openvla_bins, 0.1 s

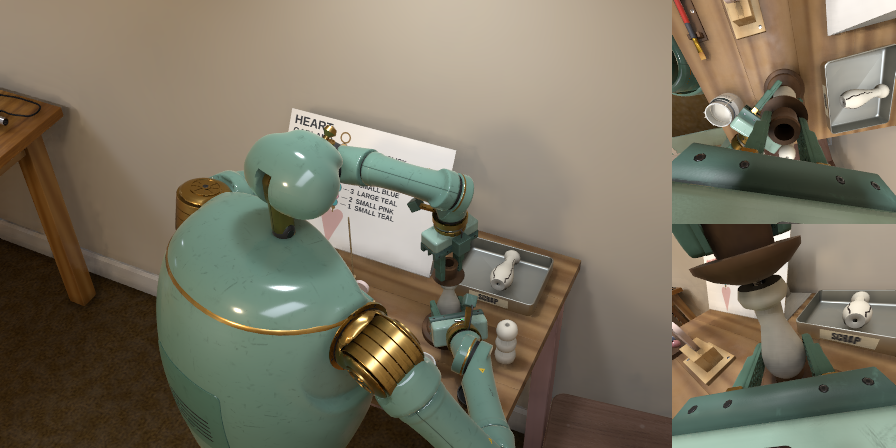R 237 172 2020, -12 -42 90, 99 -15 6, 50. L 230 92 1934, 6 73 68, 81 -43 40, 35. Base. Camera 2290, -7 -74 -67

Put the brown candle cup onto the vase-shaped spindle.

128 128 128 128 128 128 92 128 128 128 128 128 128 112 128 128 128
